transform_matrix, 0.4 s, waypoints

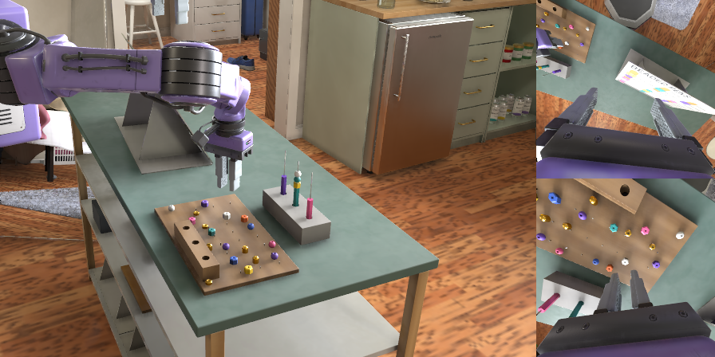R 512 -263 98, 0 0 -100, -38 92 -1, 20. L 562 43 402, 0 0 -100, 0 100 0, 94. Base. Camera -214 -1242 721, 58 68 -45, 77 -64 4
right matrix: -0.924 -0.381 0.003 0.512 -0.381 0.924 -0.005 -0.263 -0.001 -0.006 -1.000 0.098; gripper: 0.020
left matrix: -1.000 0.005 0.003 0.562 0.005 1.000 0.004 0.043 -0.003 0.004 -1.000 0.402; gripper: 0.094
base: 0.000 0.000 0.000

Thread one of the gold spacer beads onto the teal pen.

right matrix: -0.818 -0.576 0.004 0.460 -0.576 0.818 0.000 -0.213 -0.004 -0.003 -1.000 0.052
left matrix: -1.000 0.005 0.002 0.562 0.005 1.000 0.005 0.043 -0.002 0.005 -1.000 0.402
